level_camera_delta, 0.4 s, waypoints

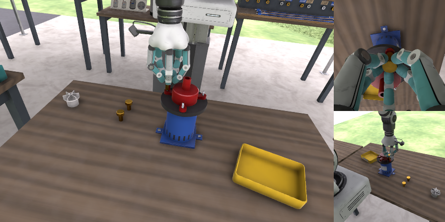R 23 279 526, 5 100 -3, 95 -4 32, 21, tips 0 -17 146, 17 -5 146, 11 16 146, -12 15 147, -17 -6 147. Base. Camera 475, 4 60 80, 100 -7 0

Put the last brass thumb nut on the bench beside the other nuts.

R502497501496424502485t500518489i475505484m485478483r520479481l525511482 B500500500
